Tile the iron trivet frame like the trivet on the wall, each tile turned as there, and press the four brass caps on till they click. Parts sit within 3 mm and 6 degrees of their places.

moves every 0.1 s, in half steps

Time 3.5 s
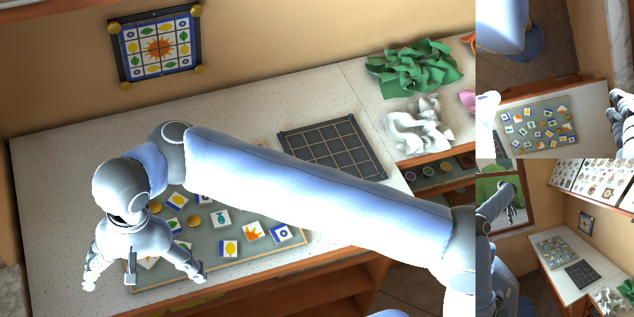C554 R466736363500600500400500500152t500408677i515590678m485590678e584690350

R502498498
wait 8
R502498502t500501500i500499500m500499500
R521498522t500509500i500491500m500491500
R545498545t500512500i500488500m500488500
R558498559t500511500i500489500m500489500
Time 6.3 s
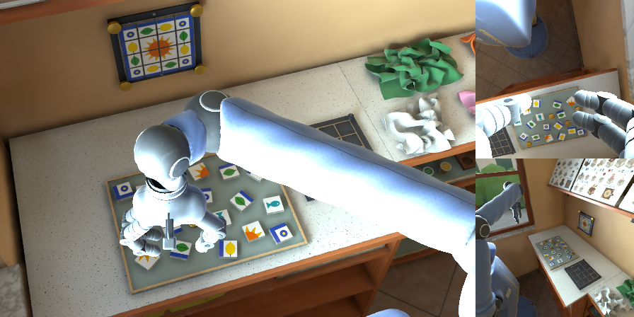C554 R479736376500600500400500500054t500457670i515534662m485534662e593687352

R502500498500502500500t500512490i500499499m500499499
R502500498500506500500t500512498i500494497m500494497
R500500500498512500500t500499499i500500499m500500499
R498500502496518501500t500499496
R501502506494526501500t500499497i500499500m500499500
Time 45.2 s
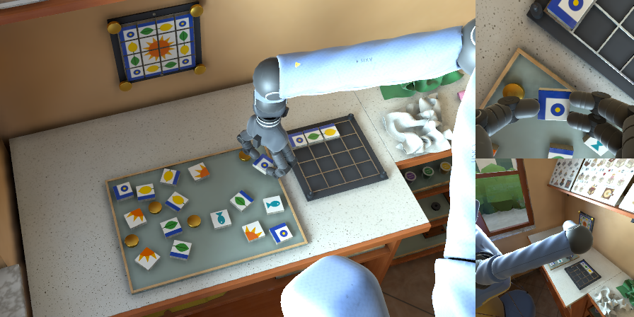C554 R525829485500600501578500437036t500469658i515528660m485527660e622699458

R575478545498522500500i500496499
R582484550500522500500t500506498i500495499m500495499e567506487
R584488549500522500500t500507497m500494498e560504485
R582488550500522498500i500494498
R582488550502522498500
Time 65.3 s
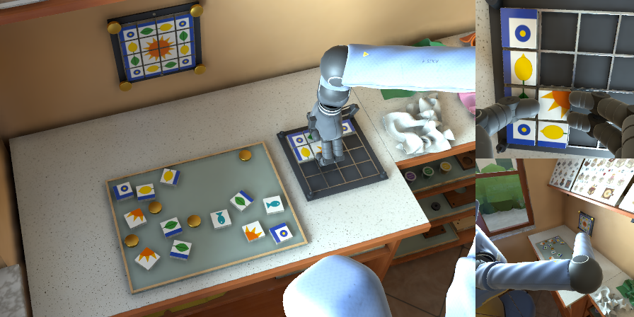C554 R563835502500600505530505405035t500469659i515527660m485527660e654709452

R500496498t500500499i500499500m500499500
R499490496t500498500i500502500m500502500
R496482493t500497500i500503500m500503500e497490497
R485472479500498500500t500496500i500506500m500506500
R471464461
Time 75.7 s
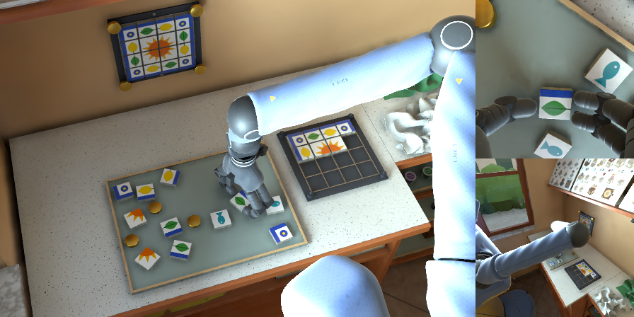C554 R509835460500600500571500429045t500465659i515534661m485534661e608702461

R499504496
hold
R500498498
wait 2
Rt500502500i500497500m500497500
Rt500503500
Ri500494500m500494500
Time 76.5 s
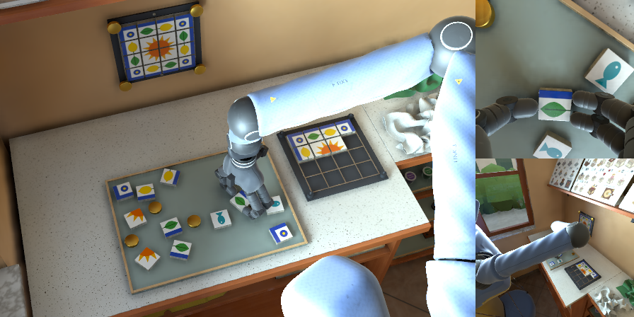C554 R510835460500600500571500429041t500467659i515531661m485531661e609703461

Rt500506500i500494500m500494500
Ri500494500m500494500
Rt500501499i500499499m500499499
Rt500503498i500497498m500497498
hold
R500498498t500504499i500497499m500497499
R500486498
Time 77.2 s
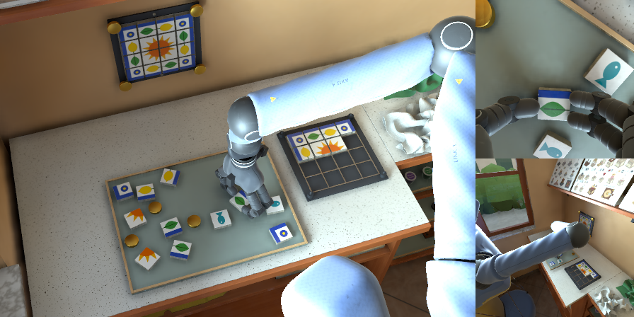C554 R510835460500600500571500429036t500469659i515528660m485528660e609703461

R504474501
R518468508500504500500t500504498i500497499m500497499e523482491
R535468521500510500500
R560472538500512500500
R581478550500514498500t500505498i500495499m500495499
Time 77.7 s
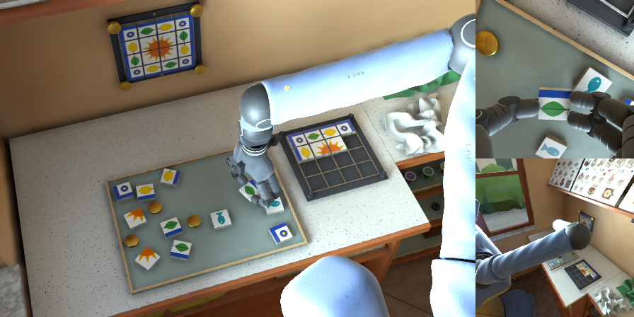C554 R518828466500600500566500425036t500470659i515528660m485528660e619699459

R588484556500516498500e582500484
R588488556500514500500t500507497i500494498m500495498e580504482
R588490555500514500500e580510482
R588490556502516498500t500508497i500493498m500493498e574510482
R588490556502514498500e569510481
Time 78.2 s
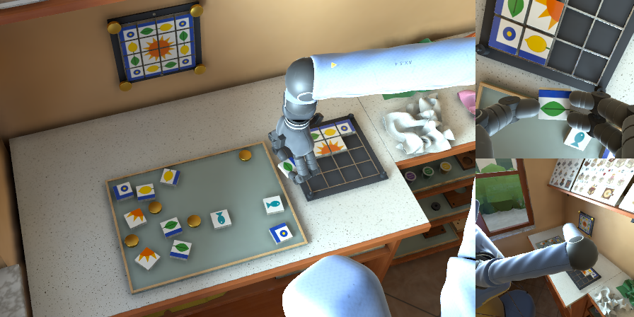C554 R543825482499600500555500416035t500470659i515528661m485528660e641700453

R588490556500514498500e568514481
R590494556500514498500e561514480
R588500556502514500500e557512479
R588502555502516500500
R585506553502516498500
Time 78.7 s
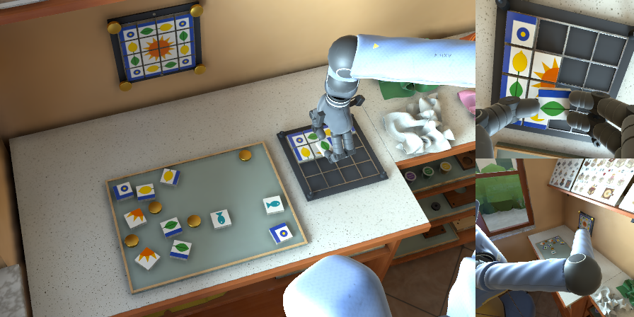C554 R568825498499600499543500409035t500469659i515527661m485527661e659703447

R578512548502514498500
R564514541502514498500
R545510529502512498500e516514497
R529506518502508498500e510508498
R516504509502506500500t500509496e506510501
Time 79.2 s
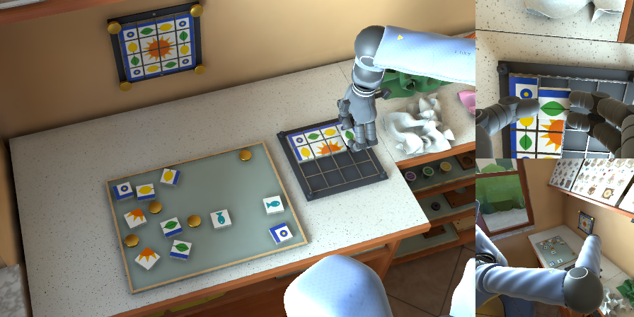C554 R585829508500600499532499405035t500469659i515527661m485527661e666708445

R509502504e502506502
hold
R498496498
hold
hold
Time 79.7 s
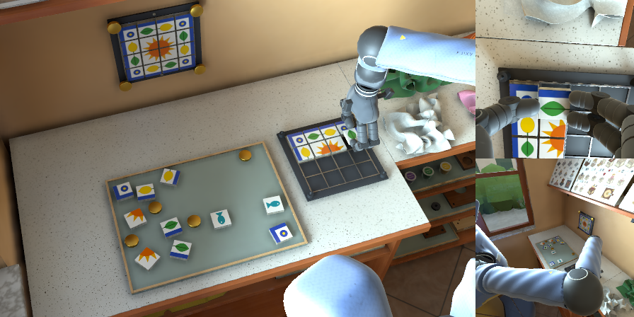C554 R586830509500600500530500405035t500469659i515527661m485527661e667708444

R499506496504500499500
R499514496506500499500
R499516496
R497512497
R497508497
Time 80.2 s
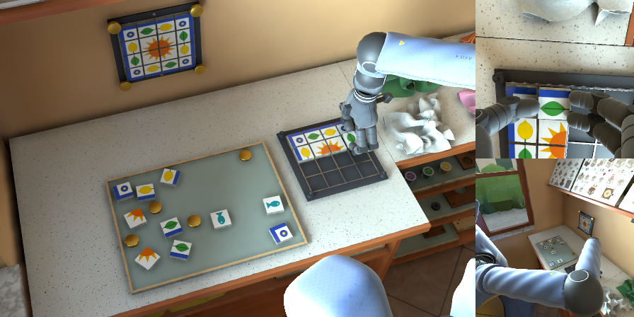C554 R586833509500600502530502405035t500469659i515527661m485527661e668710445

R499504496
hold
R500500498
hold
hold
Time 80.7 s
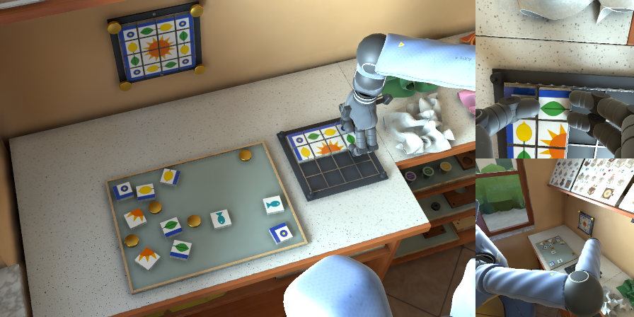C554 R586834509500600502530502405035t500470659i515528661m485528661e668710445

Rt500507497i500495497m500495497
R500496498t500502499i500498499m500498499
R497490497t500499500i500501500m500501500
R495482495500498500500t500497500i500502500m500502500
R480472484500492500500t500496500i500504500m500504500
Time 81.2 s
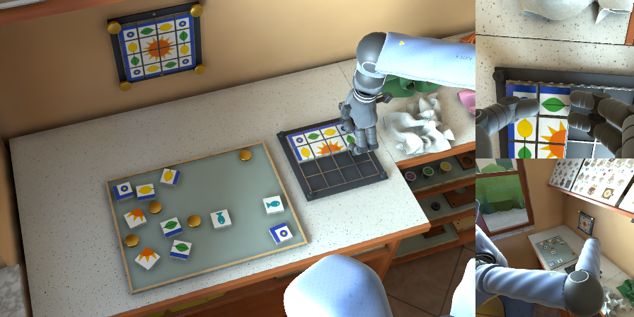C554 R585832509500600502532502405038t500468659i515529661m485529661e668710445

R463466469500488500500t500496500i500506500m500506500
R441468454500484498500e473476506
R422474441498480498500t500499500i500502499m500502499e460476513
R412482435498478500500e454482516
R412490433500478500500e453486519
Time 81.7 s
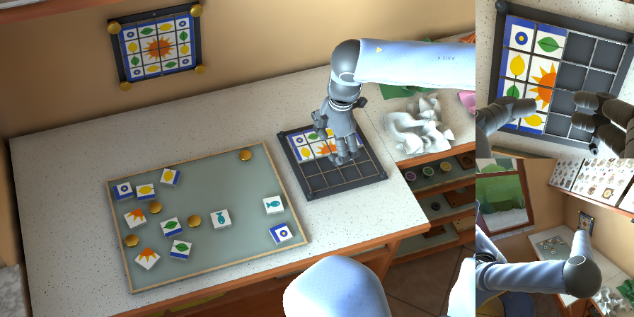C554 R566826494500600502548502412045t500465659i515533660m485533660e659703447

R412492433500478500500e447490522
R412494433498478500500e443488521
R412494433498478500500e441492521
R412492433498480500500e439490520
R412492433498480500500e434488518
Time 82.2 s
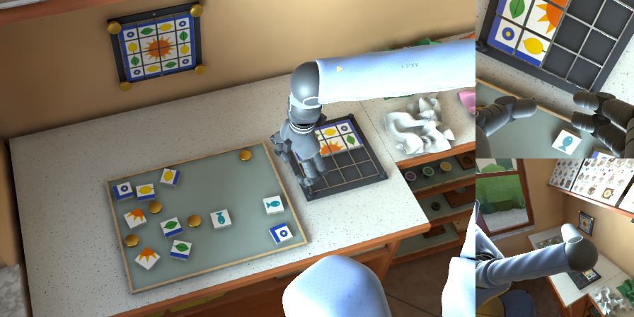C554 R541825476500600502565501424045t500465659i515533660m485533660e642698452

R412492433498478500500e432490517
R412492433498478502500e430492515
R411492431498478502500e425492514
R412492433498480500500e421494513
R412494433498480500500e416494510
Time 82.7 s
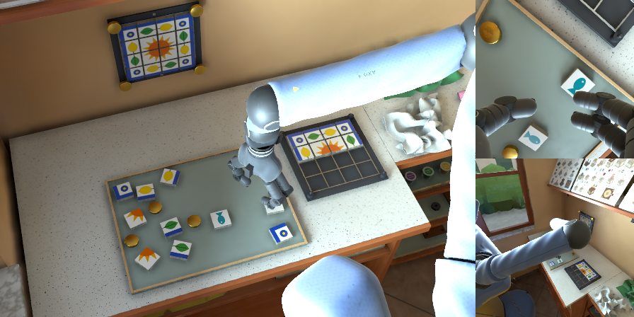C554 R519823460500600501578501438045t500465659i515533660m485533660e619694456

R412494433498478500500e415492506
R412492433500478500500e415494504
R414496433500478500500e412498501
R412500433498478502500e412500499
R414506435498480502500
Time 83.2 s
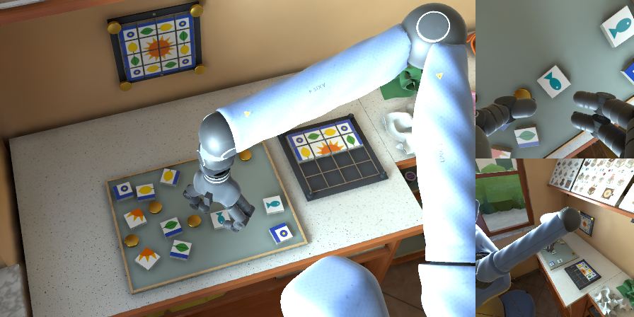C554 R492823440500600501590500457045t500465659i515533660m485533660e593691456

R416510436500480500500
R424514441500478500500
R434516449498478500500e426510492
R451512464498484502500
R468510474500488502500
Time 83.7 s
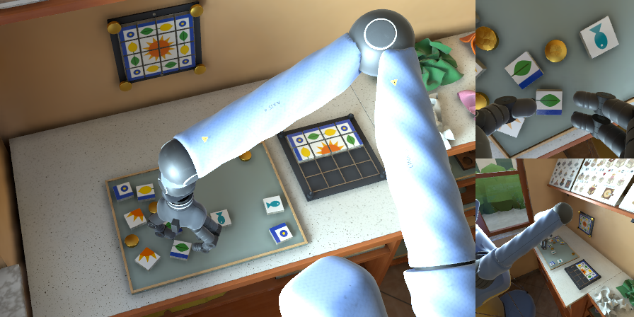C554 R475827427500600500597500474045t500465659i515533660m485533660e570693454

R484506485500492502500
R492504492500496500500
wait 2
R498498498
hold
R499500496
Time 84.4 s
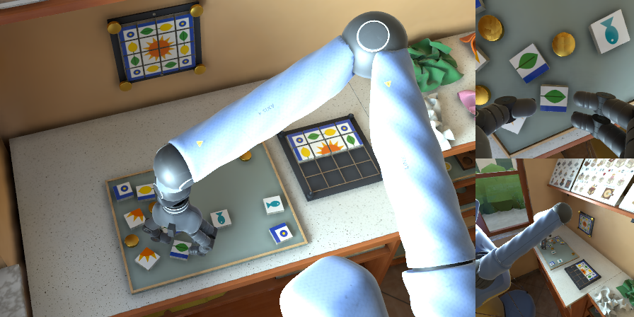C554 R473828426500600500597500477045t500465659i515533660m485533660e567694454

R497514497
R495528495500498500500
R497528495
R497518497
R500510498
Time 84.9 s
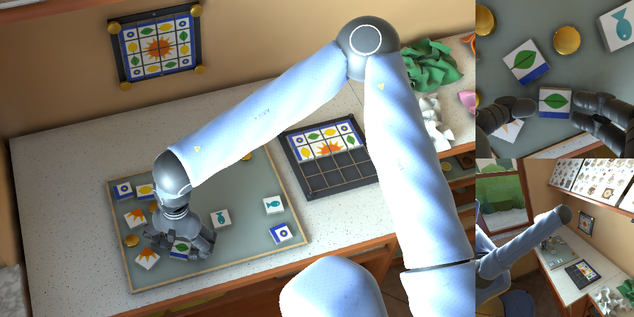C554 R472834425500600500598500478045t500465659i515533660m485533660e564698455

R500506498
hold
hold
hold
Rt500503500i500495500m500495500
hold
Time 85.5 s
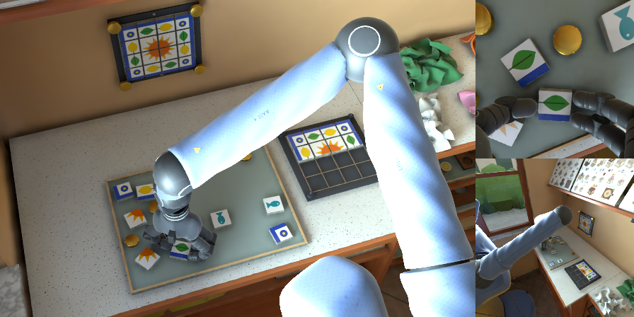C554 R472835425500600500598500478042t500466659i515531660m485531660e564698455

Rt500503500i500495500m500495500
Rt500506500i500495500m500495500
Rt500501500i500499500m500499500
Rt500503499i500498499m500498499
R500492498
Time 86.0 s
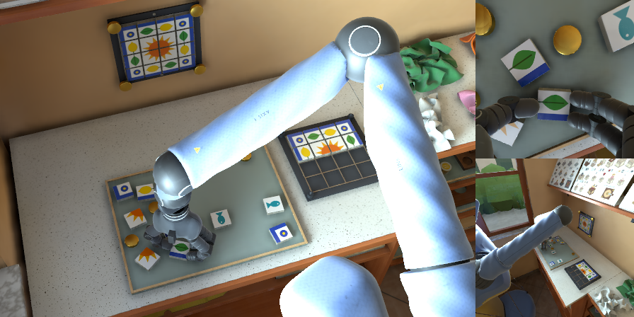C554 R472835425500600500598500478037t500469659i515528660m485528660e564698455

R500482498t500504499i500497499m500497499
R509472504500506500500
R524468517500514500500t500504498i500497499m500497499
R547470535500520500500t500505498i500496499m500496499e563484507
R570476550500524500500e584488510
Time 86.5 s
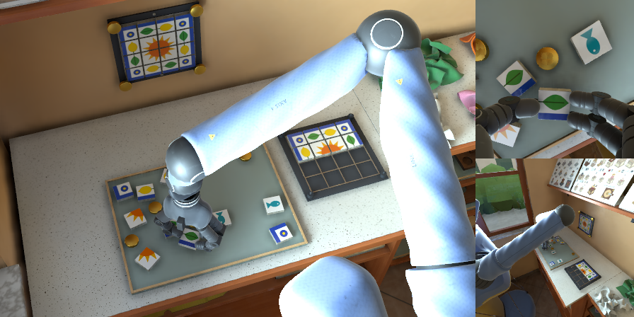C554 R480828431500600500594500466036t500469659i515528660m485528660e573694456

R582482558500528500500t500506497i500495498m500495498e600498515
R585488561500528500500e599504513
R585492563500528498500e596506510
R584490564500528498500t500508497i500493498m500493498e597506505
R583490562502528498500e595508502
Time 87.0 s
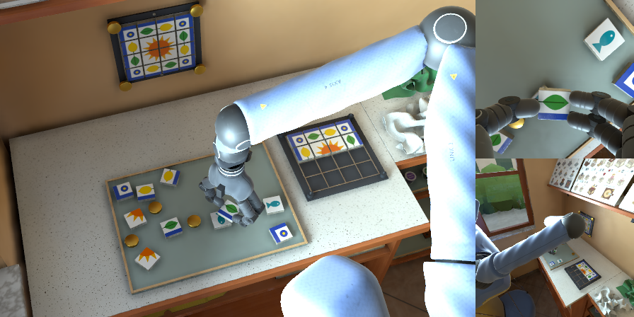C554 R505825449499600499582500442035t500469659i515528660m485528660e602694458

R585492561502530498500e592508498
R585492561500528500500e593510494
R585492561500528500500e590510491
R585494561502528498500e582512490
R584496564502528498500e577514489
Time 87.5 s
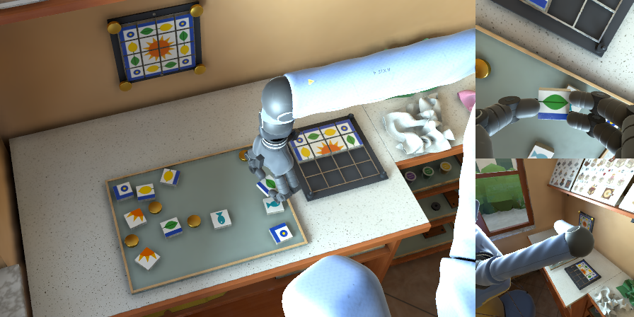C554 R529824467499600500563500422035t500469659i515527660m485527661e628697456

R583500562502528498500e575518488
R583506560502528498500e571522489
R578510557500528500500e563522488
R568514551500528500500
R554514539502526498500
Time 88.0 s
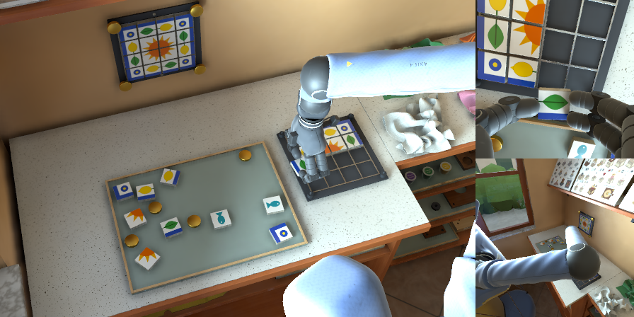C554 R551828483499600499539500408035t500469659i515527660m485527661e647702452

R539510526502520498500
R522506516502514498500
R510502508502508500500
R502500502
hold
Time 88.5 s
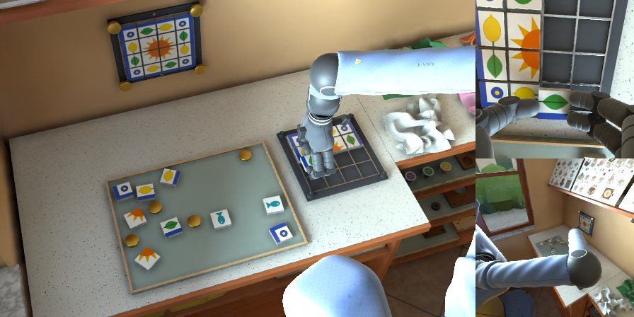C554 R555829487499600500530500405035t500469659i515527660m485527661e651705451

hold
hold
R499508496506502499500
R501516494510502498500
R499516494
R497512497
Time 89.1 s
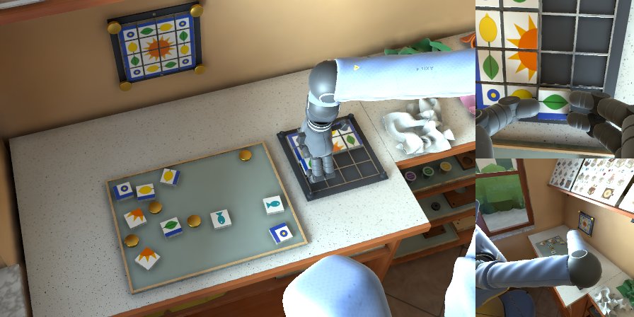C554 R555833486500600504530504405035t500469659i515527660m485527661e651706452

R500508498
R500504498
hold
R499500496
hold
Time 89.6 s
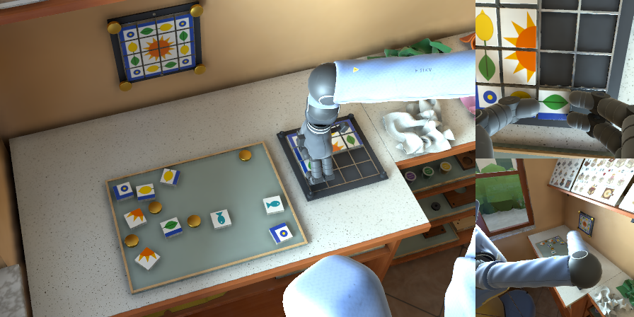C554 R555834486500600504530504405035t500469659i515527661m485527661e651707452

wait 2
R500498498t500506497i500495498m500495498
R500496498t500502499i500498499m500498499
R497490497t500499500i500501500m500501500
R493482495t500498500i500502500m500502500
R479474490t500496500i500504500m500504500e485484499
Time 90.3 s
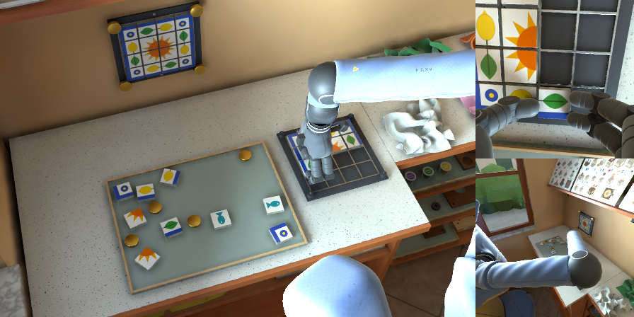C554 R555833486500600504530504405036t500469659i515528661m485527661e651706452

R462468484500498500500t500496500i500506500m500506500e470478503
R435468475500496500500i500504500m500504500e451480511
R414472470500496500500e432484519
R404482466500496500500e421490521
R404490466498496500500e418496520
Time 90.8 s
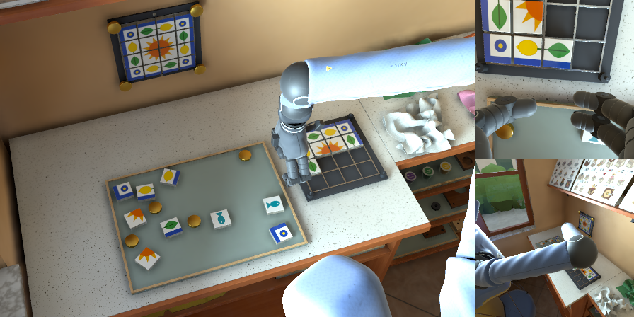C554 R536826480500600504533504406045t500465659i515533661m485533661e635700455

R406492465498496500500e420498518
R406492463498494500500e418498516
R404492464m500500499e417500514
R404492466500496502500e417502512
R404492464500494500500t500501500e416500508
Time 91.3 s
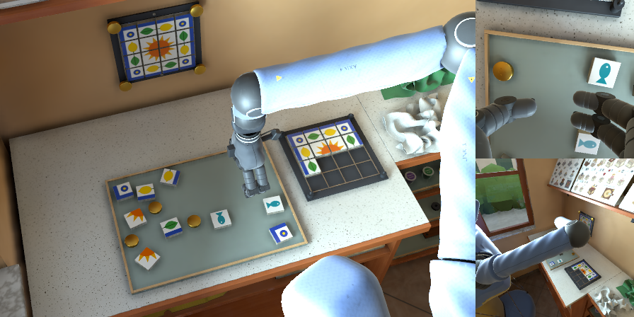C554 R512825472501600503536502407045t500465659i515533661m485533660e610698459

R404492464498496500500e415500504
R404494464498496500500
R404492466500496502500
R406492465500496502500
R406492465498494502500e414504492
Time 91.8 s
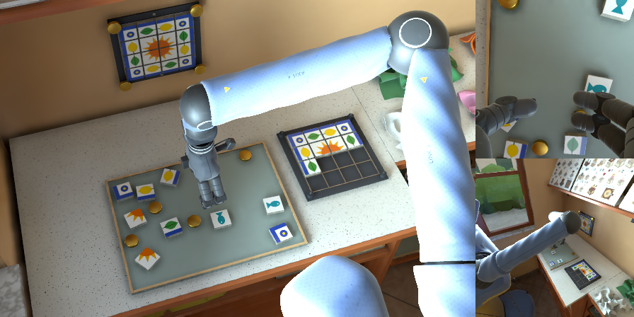C554 R483823461500600502540502409044t500466659i515533661m485533660e585698459

R406496465498494500500
R404500464500496500500
R406506463500496502500
R408510465500496502500
R418514471500496500500e420518483
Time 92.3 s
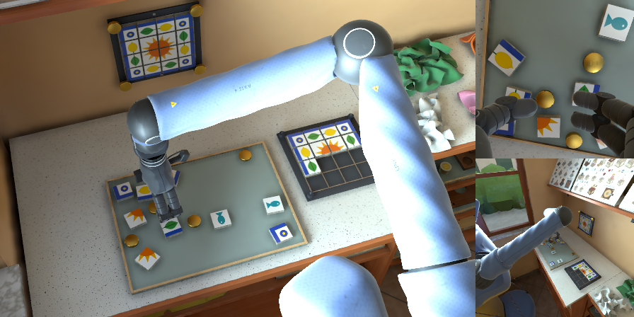C554 R457824452500600501545500410044t500466659i515533661m485533660e560701455

R429514475500496500500e431516482
R448512479500496502500e452516488
R466510485
R482506492500498502500
R491504496
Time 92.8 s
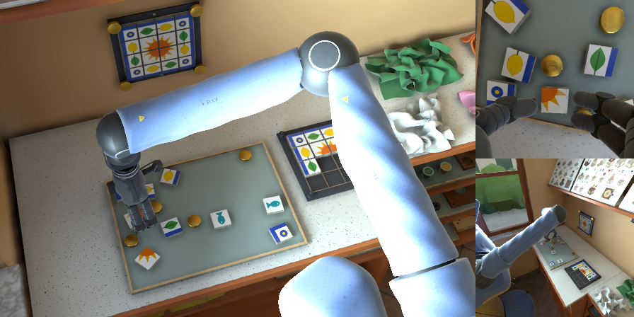C554 R444828448500600500547500412044t500466659i515533661m485533660e547704451

hold
hold
hold
R507496476500492500500
R516496451500482500500
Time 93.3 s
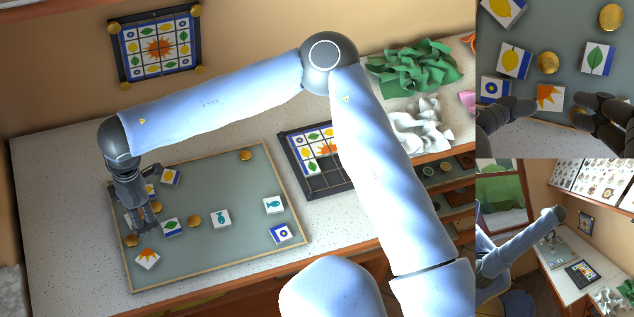C554 R445828444500600500551500414044t500466659i515533661m485533660e547704452

R523496429500474500500
R528498414500468500500e507484496
R528498414500466500500e505480493
R525498427498468498500
R519498447498474498500
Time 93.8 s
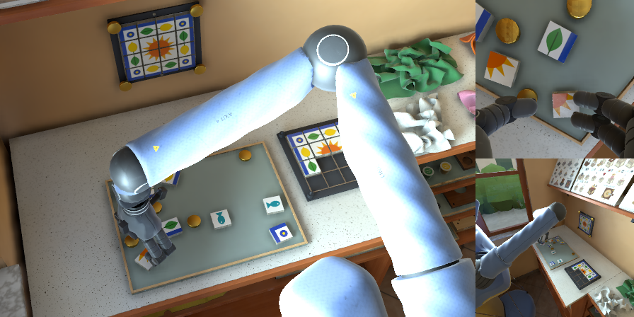C554 R452828424500600500574500433044t500466659i515533661m485533660e549698450

R513498464498480498500
R505498478500488498500
R501498487500494500500
hold
hold
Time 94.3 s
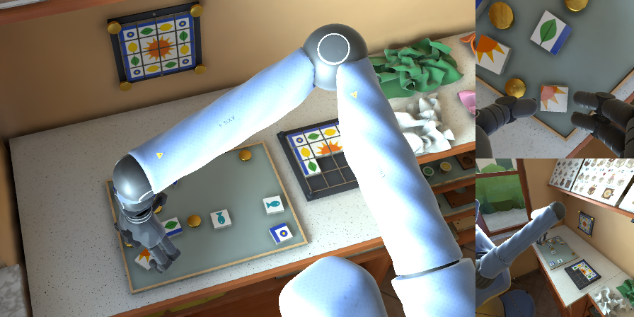C554 R454828420500600500580500439044t500466659i515533661m485533660e549697450

R497516497
R497530495
R497530495
R498520498500500500500
R500510498
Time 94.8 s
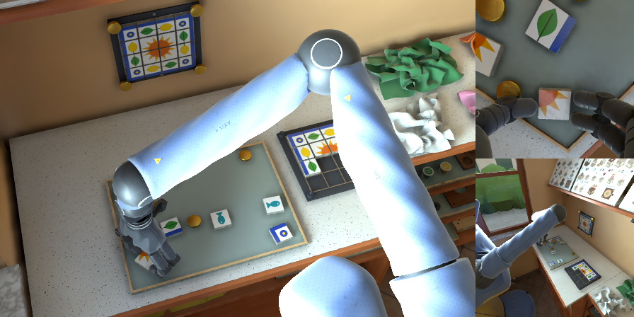C554 R453835419500600500579500439044t500466659i515533661m485533660e547702451

R500504498
hold
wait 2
Rt500506499i500494499m500495500
hold
Rt500506500
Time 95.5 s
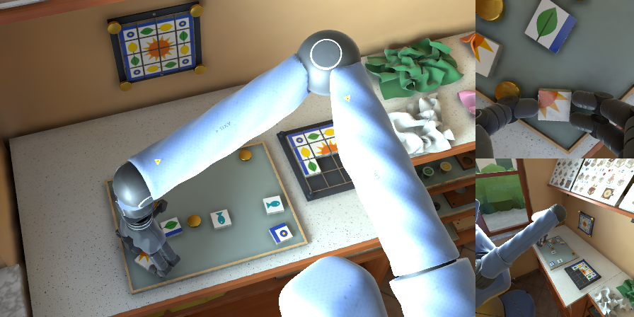C554 R453835419500600500579500439037t500470658i515529660m485530660e547702451

Rt500499500i500499500m500495500
R499500496t500501499i500498499m500499499
Rt500504498i500496499m500497499
Rt500503498i500498499m500499499
Rt500504499i500497500
R500492498m500498500
R500480498t500505498
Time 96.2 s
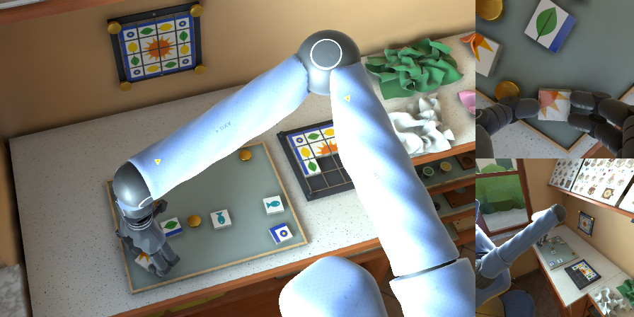C554 R453835419500600500579500439036t500469659i515528660m485528659e547702451

R509472504500502500500t500506498i500496499m500496499
R526468515500506500500
R548472531500510500500t500506497i500494497m500495498e556480512
R571478542500512500500
R585484551500512498500t500507497i500493497m500494498
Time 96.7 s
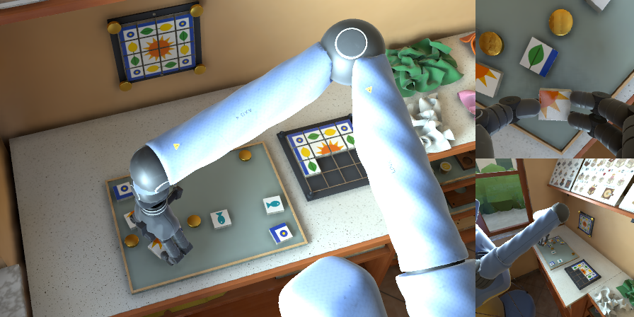C554 R463828426499600500575500434036t500470659i515528660m485528660e560697453

R588490555500512498500
R587492553500512500500e592496519
R585492553500512500500e593494514
R585492553502514498500e588500511
R587494553502514498500e592504509
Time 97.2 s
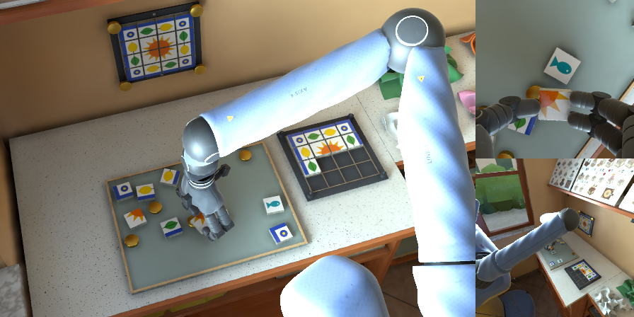C554 R488826441499600500567500425035t500470659i515528660m485528660e587695458

R587494553500512498500e595502506
R585494553500512498500e593506504
R585492551500512498500e590504499
R587494551500512498500e589504495
R587492553502514500500e590508492
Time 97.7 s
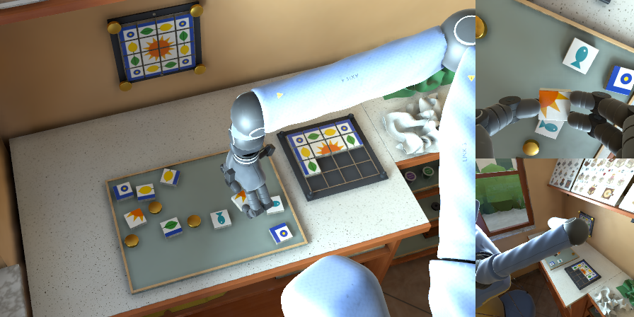C554 R513825456500600499557499418035t500470659i515528660m485528660e614696458

R585492553502514500500e588508489
R585492553500512498500e583506486
R585492553500512498500e579508485
R585494553502512498500e579514485
R587500553502514498500e574516484
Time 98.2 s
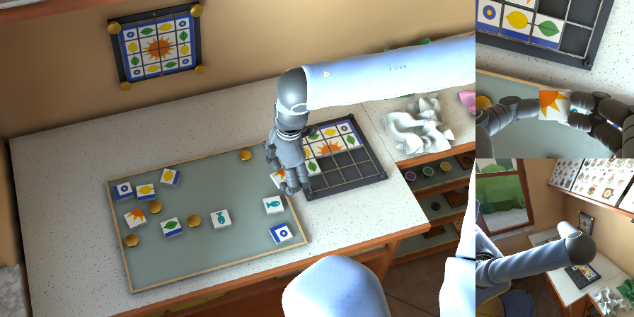C554 R535823470499600499548500412035t500470659i515528660m485528660e638698453

R587504553502514498500e570516483
R585506551502512500500e566518482
R578512546502512500500e560524485
R569514542502512498500e549526489
R555514535502512498500e535520492
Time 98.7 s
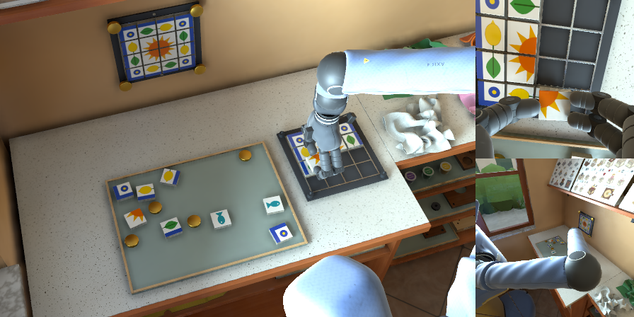C554 R561827486500600499535500406035t500470659i515528660m485528660e656703449

R538512522500510498500e523514495
R523506511502506500500e514510497
R511502504502504500500
R504500501
hold
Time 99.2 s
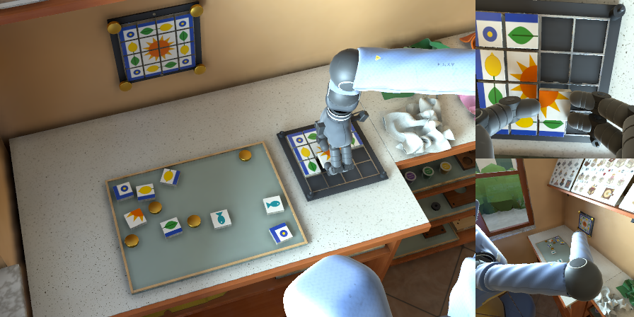C554 R567829490500600500530500405035t500470659i515528660m485528660e660705447

hold
R497496497
hold
hold
R498506498504498499500
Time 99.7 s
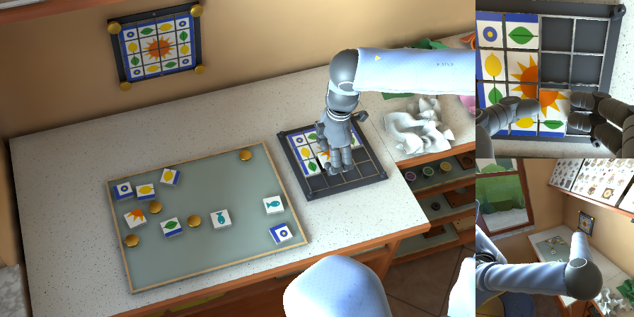C554 R567830490500600500530500405035t500470659i515528660m485528660e660705447

R498516500506496501500
R500518498504498501500
R500514498
R500508498
R500504498
